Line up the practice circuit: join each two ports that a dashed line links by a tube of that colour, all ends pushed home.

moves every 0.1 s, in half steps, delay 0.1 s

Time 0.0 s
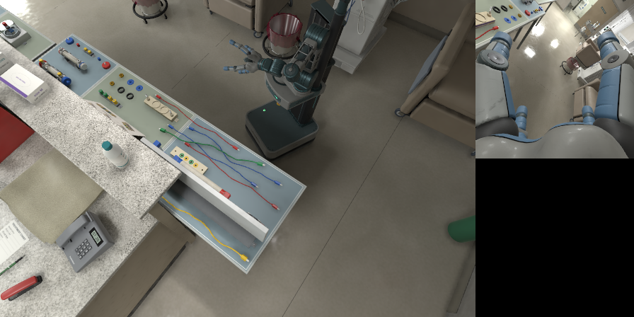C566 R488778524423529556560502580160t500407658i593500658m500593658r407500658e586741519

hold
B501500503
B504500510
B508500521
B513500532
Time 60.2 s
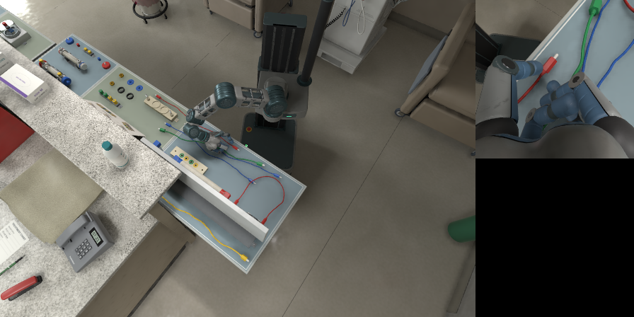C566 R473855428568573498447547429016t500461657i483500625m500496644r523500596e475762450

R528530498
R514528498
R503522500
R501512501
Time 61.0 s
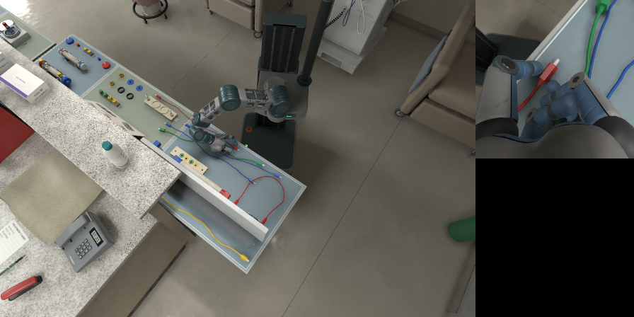C566 R478861428568573497447546429015t500462658i483500625m500495644r523500596e480765449

Rt500512504
Rt500512502
Rt500513501
Rt500518498
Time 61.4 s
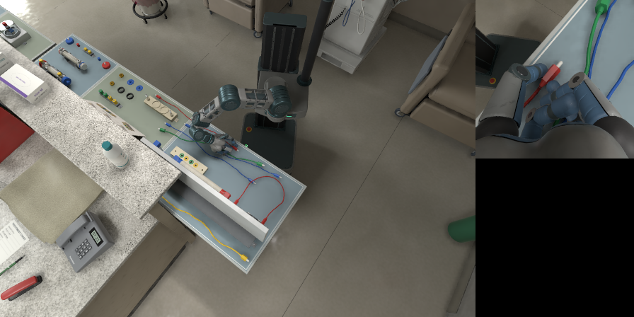C566 R478861429568573498447547429006t500471664i483500625m500496644r523500596e479765449

Rm500495497
Rm500491494
Rm500487490
hold
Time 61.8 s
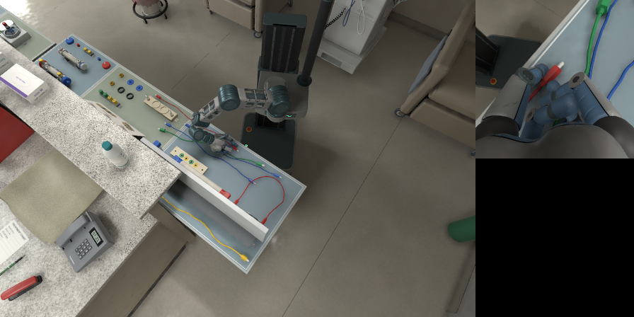C566 R478861429569573498448547429004t500472666i483500625m500496644r523500596e479765449

Rm500486488
Rm500486487
hold
R501498499
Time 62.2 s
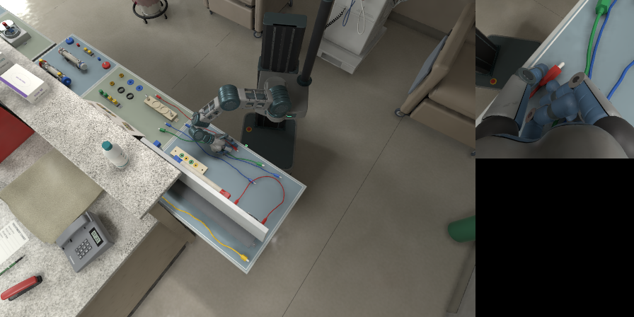C566 R478861429569573498448547429003t500472666i483500624m500495644r523500595e479765449

R500484500500500500500
R504466499
R511448495500504500500
R529446481499514501500
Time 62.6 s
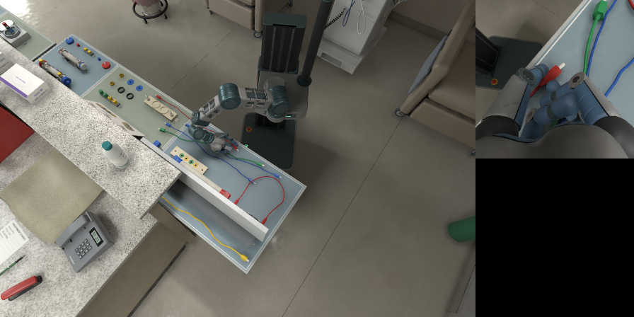C566 R479857428568573498447547429003t500473666i483500624m500495644r523500595e480762449

R552456465499526501500
R571468450500534503500
R581476443500538503500e566454500
R585480442498538504500e575458501
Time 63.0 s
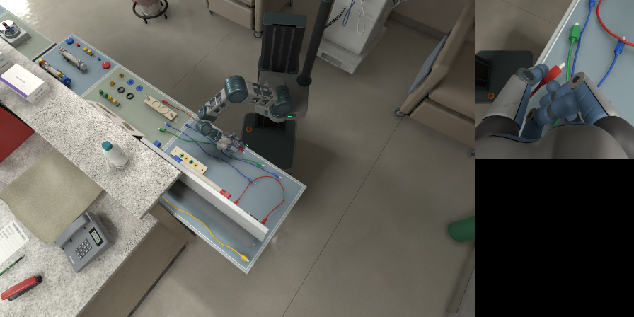C566 R490848420565575485434546441003t500473666i483500624m500495644r523500595e488751450

R584482443498538504500e576458499
R584482443498538504500e581458501
R584482443497540503500
R582482441497540503500
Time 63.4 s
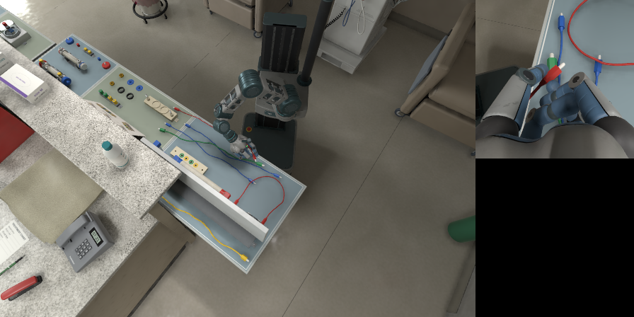C566 R508844408556576468419543461003t500473666i483500624m500495644r523500595e504742450

R578482440498540504500
R567484437500538503500
R553484434500538503500
R533486427498538504500
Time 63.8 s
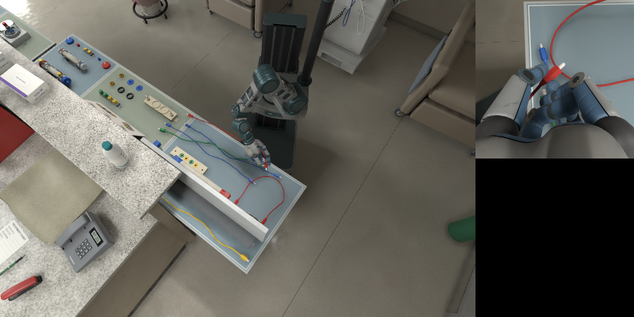C566 R523841395543577454410541485003t500473666i483500624m500495644r523500595e521734449

R515486423500538506500
R495488416501538504500
R478490410501540504500
R466490406501540504500
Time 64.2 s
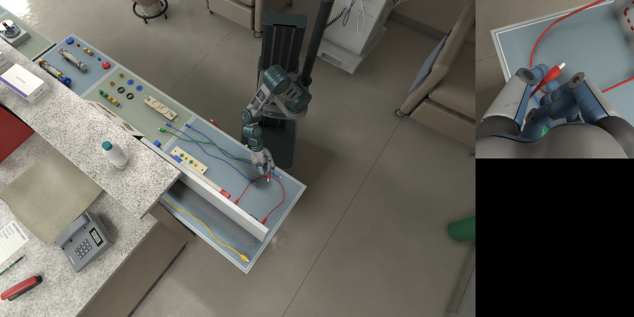C566 R524839378527579445408538510003t500473666i483500624m500495644r523500595e532731446

R462490404501540504500
R457490403501538504500
R453496401501534504500
R452500408501528504500
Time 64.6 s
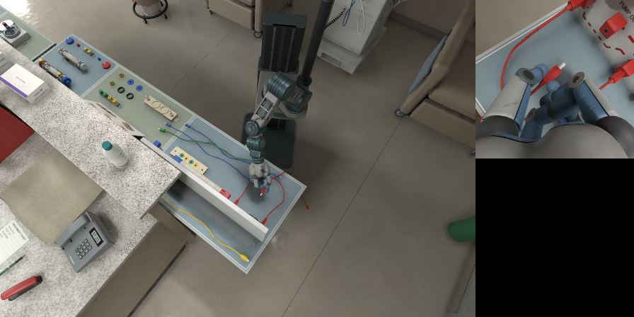C566 R516837358509580441414536536003t500473666i483500624m500495644r523500595e536732438

R453508424501518504500e490532454
R459512442500510503500e485532464
R469512461
R478508477
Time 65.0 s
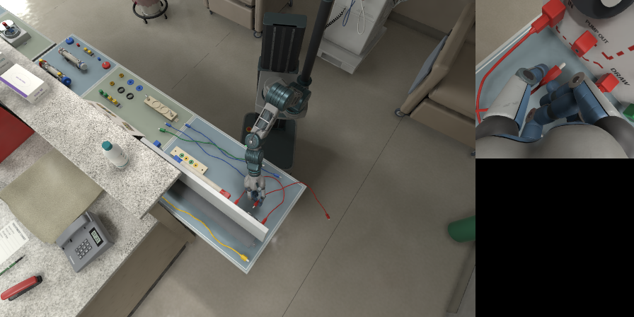C566 R508838344501581441418534546003t500473666i483500624m500495644r523500595e535738429

R489504488
hold
hold
R499500501
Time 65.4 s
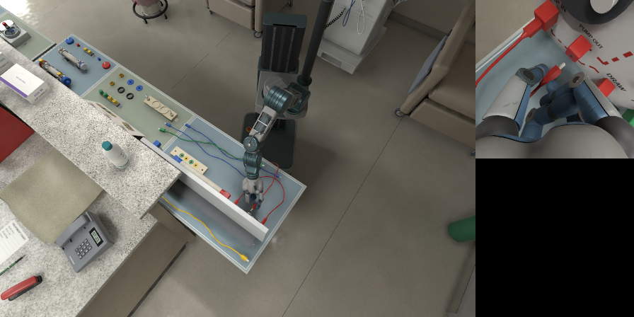C566 R506839342501581441418534546003t500473666i483500624m500495644r523500595e533740426

hold
hold
hold
hold
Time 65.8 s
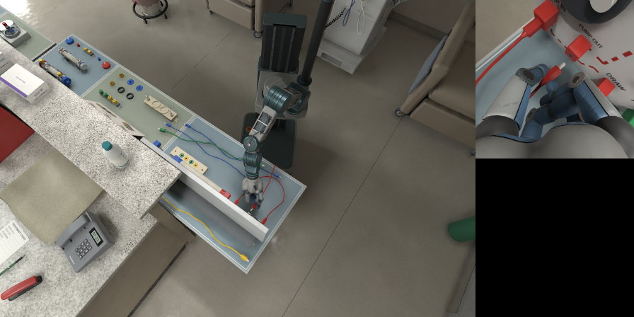C566 R506839342501581441418534546003t500473666i483500624m500495644r523500595e533740426

R496500496501498499500
R493500490504496499500
R489500486504496499500
R492502486504496499500
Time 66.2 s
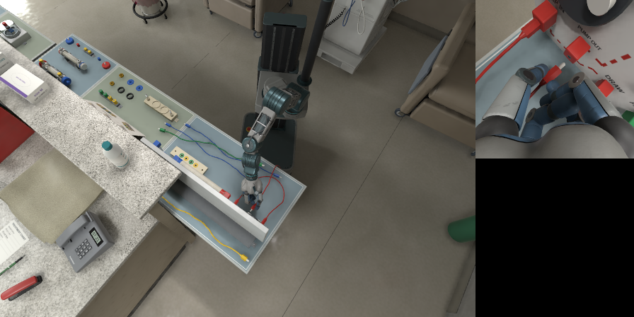C566 R505839340502582443417534545003t500473666i483500624m500495644r523500595e532741426

R490502487
R493500487500498500500
R493498490
R493500493
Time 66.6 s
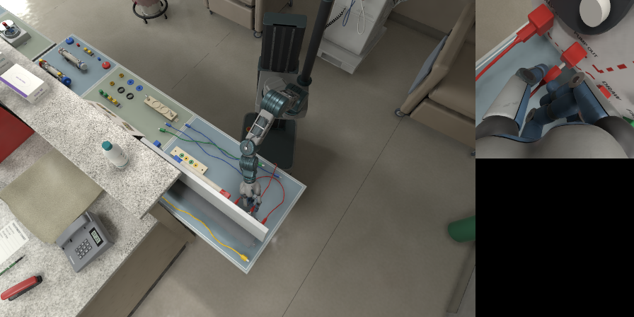C566 R504840338504583444417534544003t500473666i483500624m500495644r523500595e530742423

R495500494
hold
hold
hold
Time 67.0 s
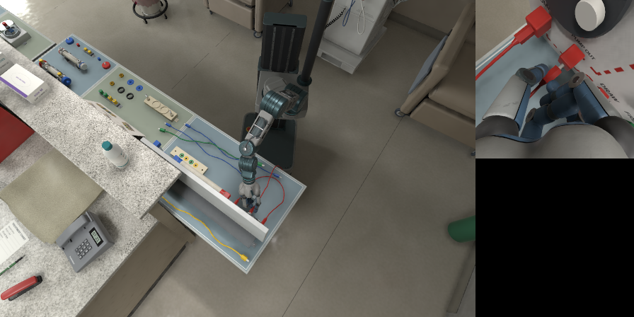C566 R503840337504582444416534544003t500473666i483500624m500495644r523500595e529743423

hold
R500500500
R499500499
R496500496
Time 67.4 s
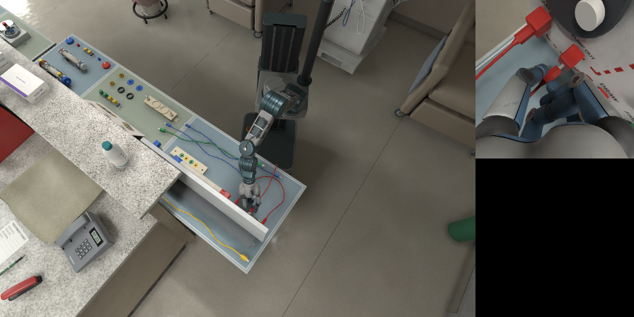C566 R503840337504582443416534544003t500473666i483500624m500495644r523500595e529743423

R493500493
R492498491
R490498490
R490498493
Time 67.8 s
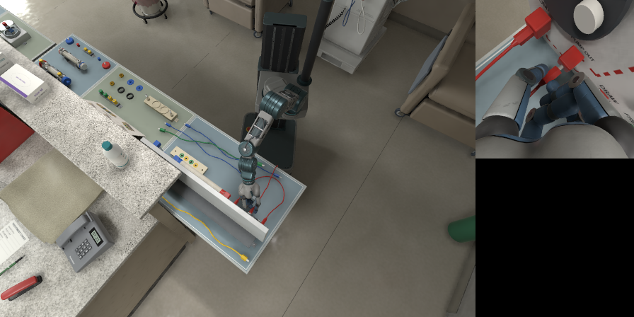C566 R503840336504583444416534543003t500473666i483500624m500495644r523500595e528743422

hold
hold
hold
hold
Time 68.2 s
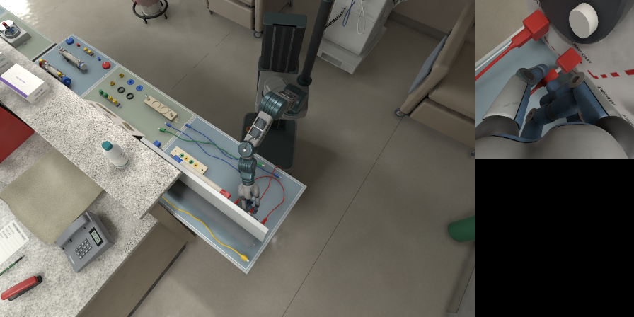C566 R502839335504582443416534543003t500473666i483500624m500495644r523500595e528744422

hold
hold
hold
hold
